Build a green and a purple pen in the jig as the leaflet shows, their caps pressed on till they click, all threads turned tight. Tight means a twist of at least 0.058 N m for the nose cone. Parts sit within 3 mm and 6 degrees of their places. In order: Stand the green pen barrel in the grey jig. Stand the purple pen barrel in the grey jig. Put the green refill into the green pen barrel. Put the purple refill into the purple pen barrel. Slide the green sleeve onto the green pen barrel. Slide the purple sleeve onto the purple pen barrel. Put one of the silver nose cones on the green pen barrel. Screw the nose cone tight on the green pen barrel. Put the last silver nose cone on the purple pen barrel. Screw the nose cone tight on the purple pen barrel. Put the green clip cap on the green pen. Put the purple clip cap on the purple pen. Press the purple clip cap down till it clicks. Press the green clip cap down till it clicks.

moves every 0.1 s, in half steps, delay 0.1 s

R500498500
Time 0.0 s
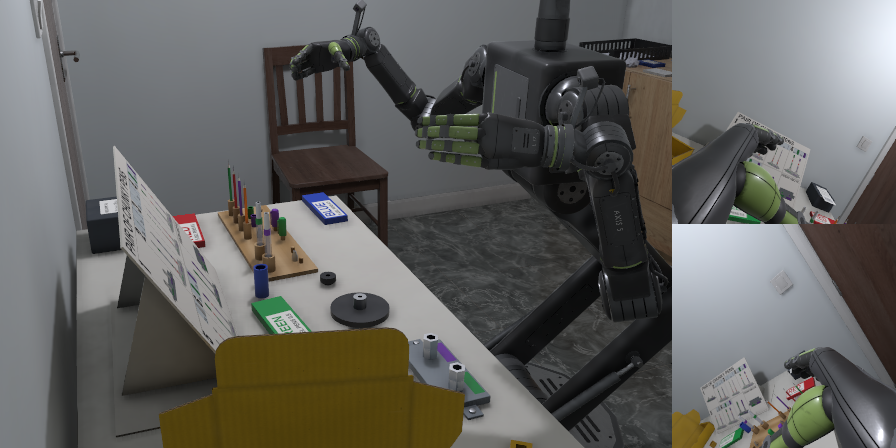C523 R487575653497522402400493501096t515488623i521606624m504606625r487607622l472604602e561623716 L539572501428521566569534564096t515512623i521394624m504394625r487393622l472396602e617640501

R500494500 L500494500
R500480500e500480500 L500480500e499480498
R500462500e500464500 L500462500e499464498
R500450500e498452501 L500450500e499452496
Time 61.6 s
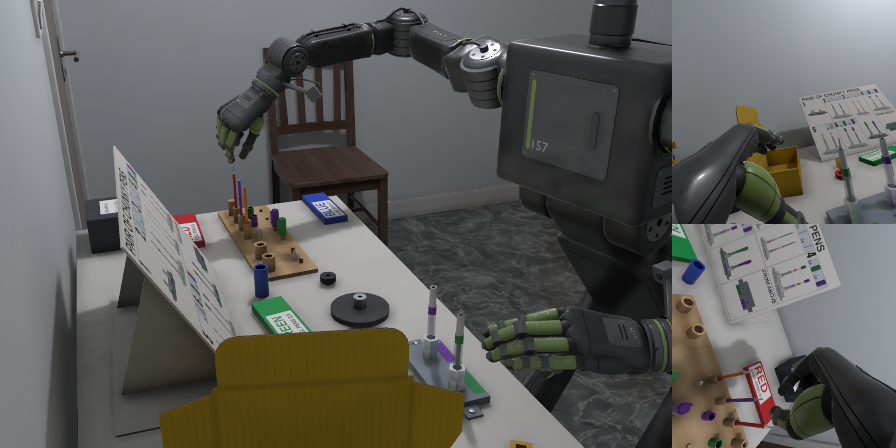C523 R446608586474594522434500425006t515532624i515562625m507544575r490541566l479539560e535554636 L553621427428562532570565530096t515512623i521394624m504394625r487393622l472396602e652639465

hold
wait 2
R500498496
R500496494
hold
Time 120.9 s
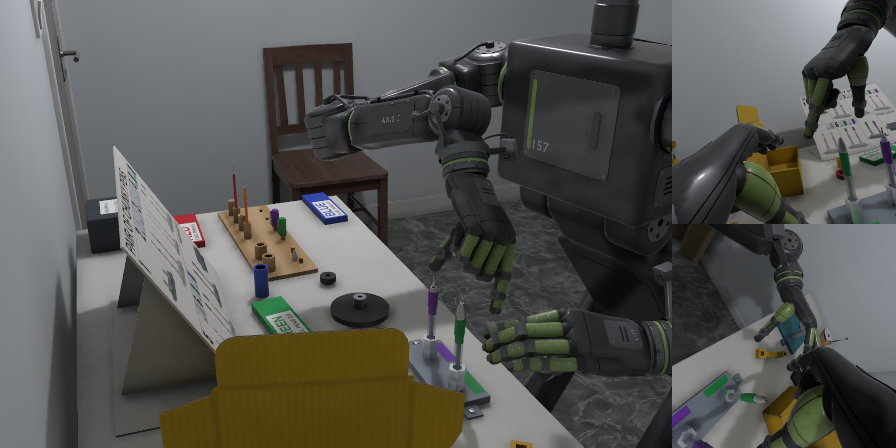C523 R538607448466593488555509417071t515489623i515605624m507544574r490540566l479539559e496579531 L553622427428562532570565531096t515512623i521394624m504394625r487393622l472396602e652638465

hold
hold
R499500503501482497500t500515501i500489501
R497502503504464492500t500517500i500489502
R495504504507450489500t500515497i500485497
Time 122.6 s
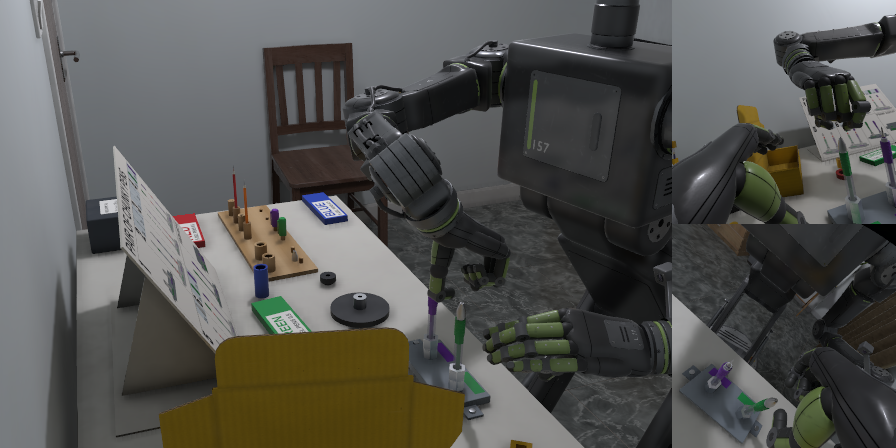C523 R538613448501600499585500552016t517524606i518566607m506543573r490540565l478539559e514568505 L553622427428562532570565531096t515512623i521394624m504394625r487393622l472396602e652639465

Rt501504499i500498499m500500499r500501499l501500500
Rt501504500i500499500m500501500r500501500l500500501
R501500504t500501500i500498500m500500499l500501500
R501502504t500500501i500501501m500500501r500500501
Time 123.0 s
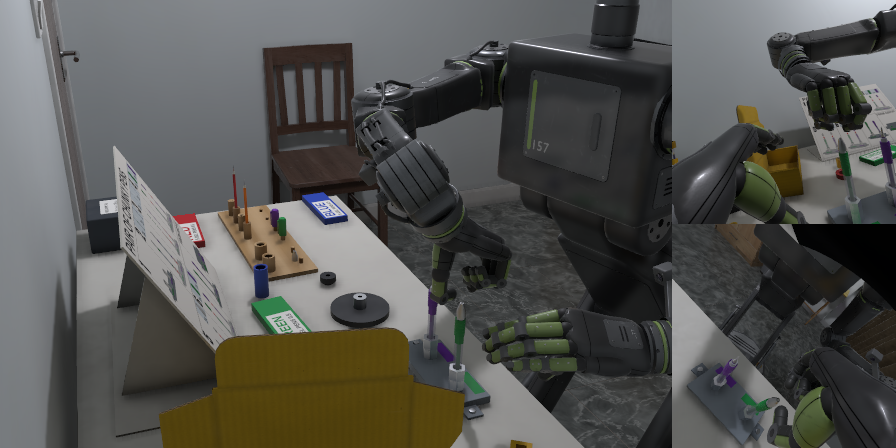C523 R538613448500600500583499555011t517528606i518565607m506544573r490541566l479539560e515567504 L553622427428562532570565531096t515512623i521394624m504394625r487393622l472396602e652639465

R503514501t500501500i500498500m501500500r500500499l500500499
R503528501t500501500i500500501m500500501r500499500l500499500e503502497
R501534502e503504497
R501528502498500501500i500501500r500500501e501510502
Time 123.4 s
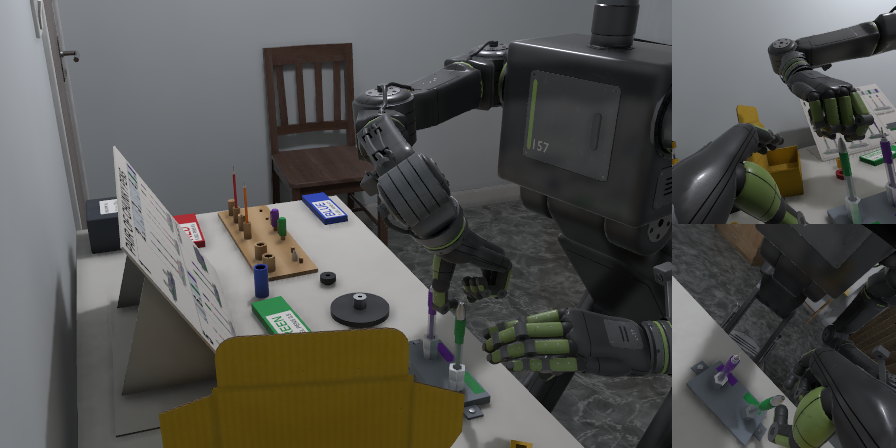C523 R538618448500600500583500555011t517529606i518565608m506543574r490540566l478539559e515568504 L553622427428562532570565531096t515512623i521394624m504394625r487393622l472396602e652638465

R501518502e502510499
hold
hold
hold
R501498504500502500500t500505500i500495500
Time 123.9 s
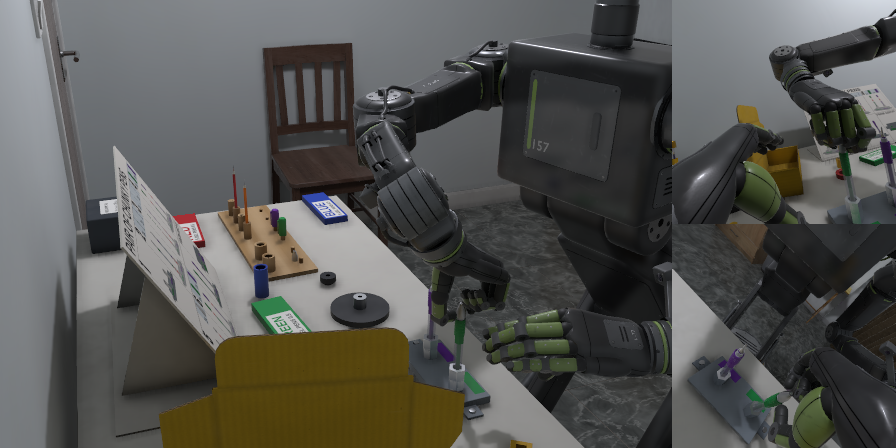C523 R538621447500600500583500555011t517529606i518565608m506543574r490540566l478539559e515569504 L553622427428562532570565531096t515512623i521394624m504394625r487393622l472396602e652638465

hold
R501498502500504500500i500495500
Ri501495500
R500498504500504500500i501495500
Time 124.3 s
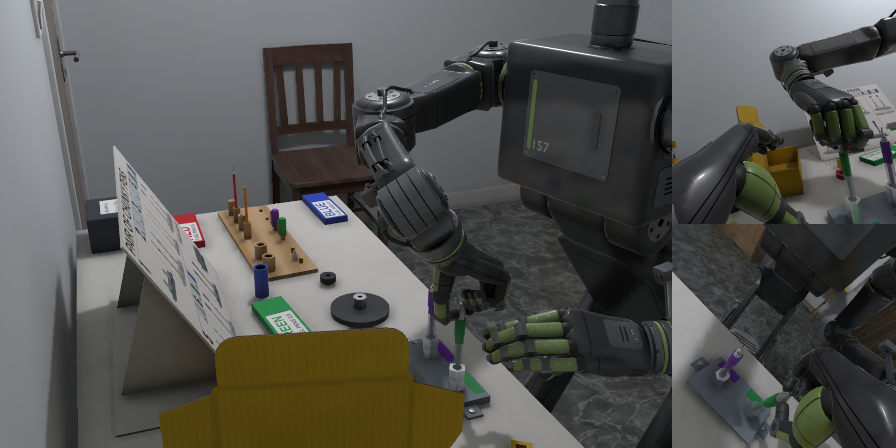C523 R539621447500600500585500553003t517533606i518560608m506543574r490540566l478539559e515569504 L553622427428562532570565531096t515512623i521394624m504394625r487393622l472396602e652638465

R500498504500506500500t501498500i501495500
R499498503500522500500t501500499i500498498
R501498502498544501500t501505498i501496497m500500498r500500497l501501498
R499498503498572501500t501509496i501494496m500500497e446504556
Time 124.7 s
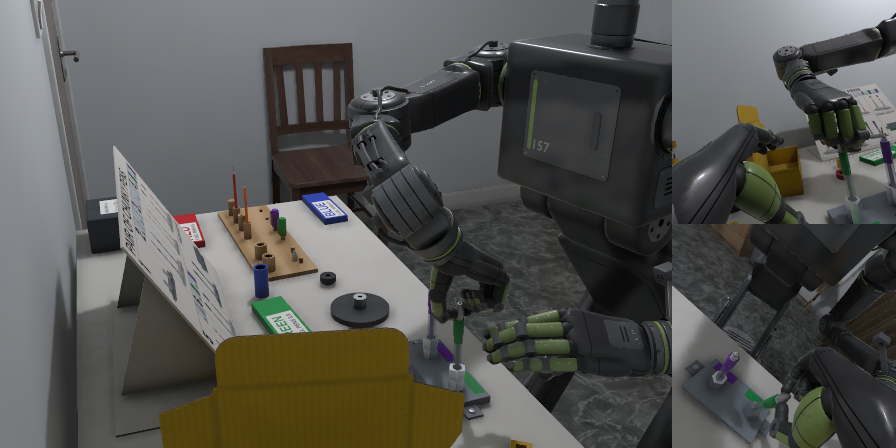C523 R539621447500600500592500538002t518533606i519557607m506543574r490540566l479539559e511570508 L553622427428562532570565531096t515512623i521394624m504394625r487393622l472396602e652638465

R497498503499592498500i501493496m500500497r500500497l501501497
R495498504499602498500t501509496i501491496m500500497r500500497
R497498503499602498500m500500497r500500497l500500498e445496587
R499498503498596501500m500500497r500500497l500500498
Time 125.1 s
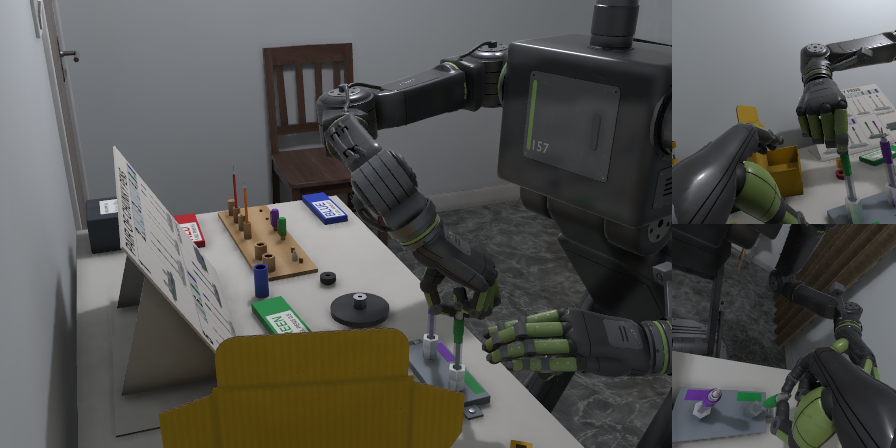C523 R538621447500600500595500469001t518534606i518557608m506544570r490540562l479540556e499571524 L553621427428562532570565531096t515512623i521394624m504394625r487393622l472396602e652639465

R499498503498588501500m500500497r500500497l500500498
R500498504497578499500e476462550
R500498504499570498500m500500497r500501497l500501498
R500498504500564500500
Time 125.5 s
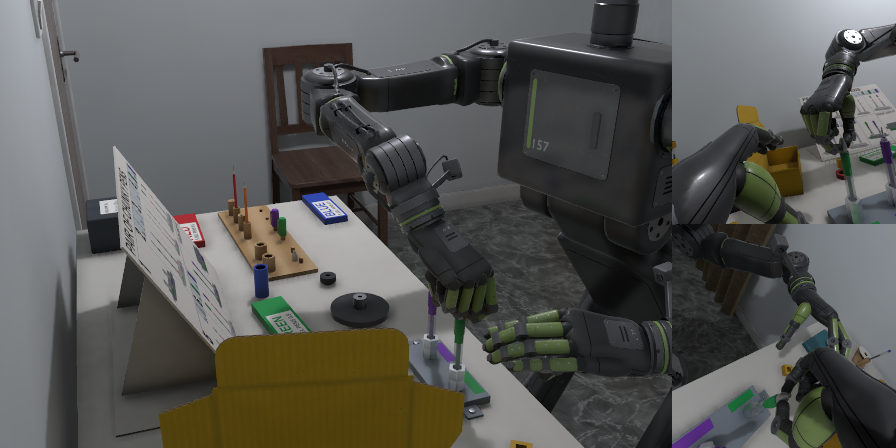C523 R537621447500600500562500422001t517534606i518557608m506544566r490540559l479540553e493563535 L553622427428562532570565531096t515512623i521394624m504394625r487393622l472396602e652638465

R500498504500562500500m500500497l500501498
R500498506500560500500
R500500506500558500500m500501498r500501499l500501499
R501500504500560500500e507482489
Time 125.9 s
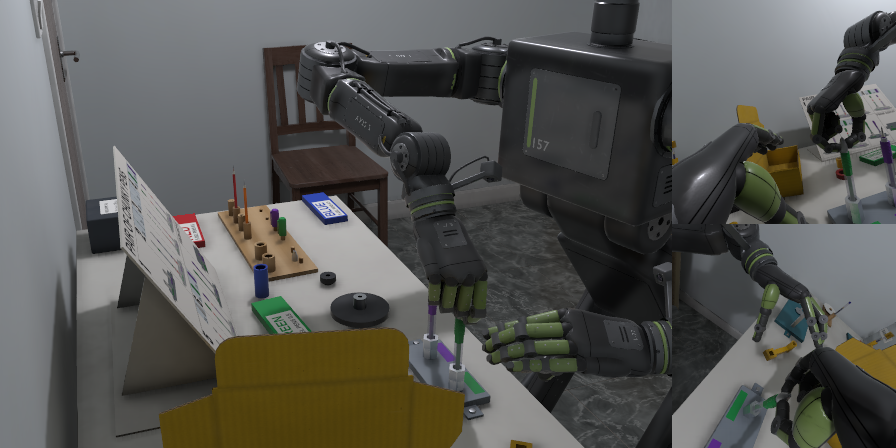C523 R537621448500600500524500403001t517534606i518557608m506544563r490541557l478541551e493555536 L553622427428562532570565531096t515512623i521394624m504394625r487393622l472396602e652638465

R501498504500564500500
R501498504500572500500m500501500r499501499
R501498504500582500500
R501500504500592500500e530504438
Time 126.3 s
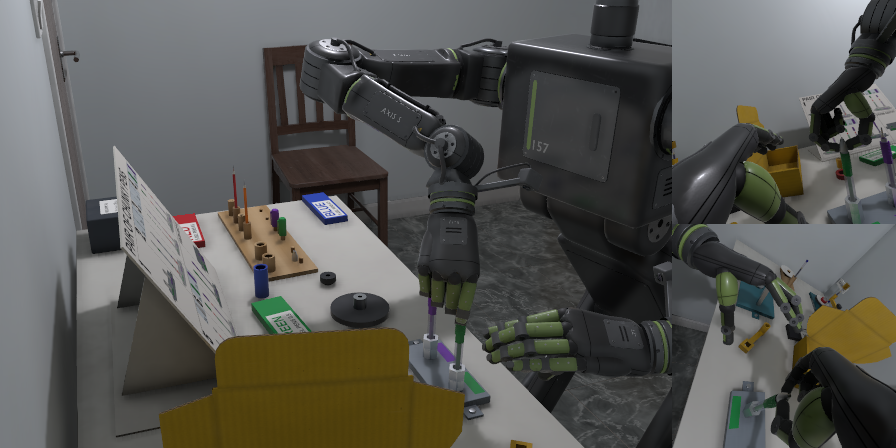C523 R537621448500600500472500404001t517534606i518557608m506545563r490542556l478542551e495556530 L553621427428562532570565531096t515512623i521394624m504394625r487393622l472396602e652639464

R501500504502598499500
R503498503502602499500
R503498503500604500500
R504498505501606502500e556546426
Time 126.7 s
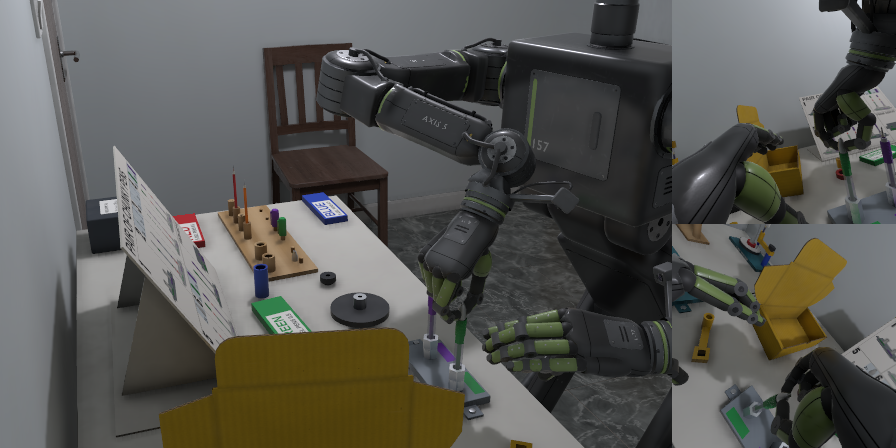C523 R537621449501600499415500447002t517534606i518557608m506545563r490542556l478542551e504558515 L553622427428562532570565531096t515512623i521394624m504394625r487393622l472396602e652638465

R504500505502602499500
R506500504502584499500e548526450
R504498505502560499500
R503498503502532499500
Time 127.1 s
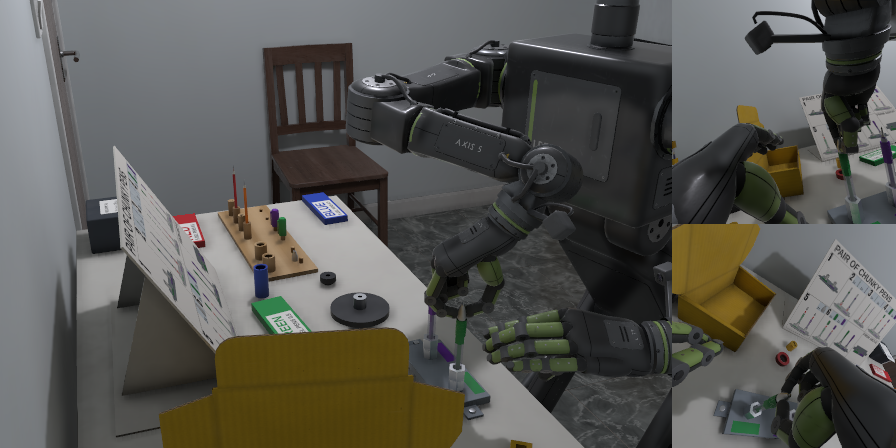C523 R538621449500600499400500506002t517534606i518557608m506545563r490542556l478542551e514565505 L553621427428562532570565531096t515512623i521394624m504394625r487393622l472396602e652639465

Rt500505497i501493496r500501500
Rt500503499i501496498
R501498504500500500500
hold
